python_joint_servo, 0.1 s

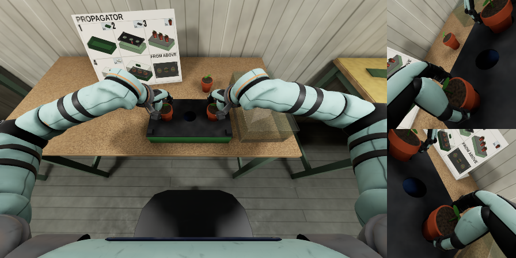R joints 69 54 -55 127 77 -95 87, 466 -82 108, 0 1 -100, 90 43 0, 52, tips 13 8 105, 18 73 105, 4 72 105. L joints 59 54 -44 129 79 -100 80, 467 108 108, 0 0 -100, -90 44 0, 52, tips 13 -6 105, 18 -71 105, 3 -71 105. Torso joints 194. Base. Head 0 50. Camera 165 0 496, 49 0 -87, 0 -100 0
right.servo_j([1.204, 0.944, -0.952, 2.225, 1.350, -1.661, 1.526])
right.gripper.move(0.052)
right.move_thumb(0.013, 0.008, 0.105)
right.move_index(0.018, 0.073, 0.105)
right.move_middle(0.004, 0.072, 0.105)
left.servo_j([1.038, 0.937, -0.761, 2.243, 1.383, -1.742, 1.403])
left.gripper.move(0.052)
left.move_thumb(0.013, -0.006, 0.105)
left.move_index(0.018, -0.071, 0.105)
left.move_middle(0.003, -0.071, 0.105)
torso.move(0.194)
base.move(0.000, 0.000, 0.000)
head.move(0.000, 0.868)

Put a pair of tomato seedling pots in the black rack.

right.servo_j([1.165, 0.931, -0.967, 2.219, 1.290, -1.638, 1.514])
right.gripper.move(0.037)
right.move_thumb(0.014, 0.019, 0.104)
right.move_index(0.018, 0.066, 0.105)
right.move_middle(0.003, 0.068, 0.104)
left.servo_j([0.995, 0.926, -0.773, 2.234, 1.322, -1.710, 1.376])
left.gripper.move(0.037)
left.move_thumb(0.013, -0.016, 0.105)
left.move_index(0.017, -0.064, 0.105)
left.move_middle(0.003, -0.068, 0.104)
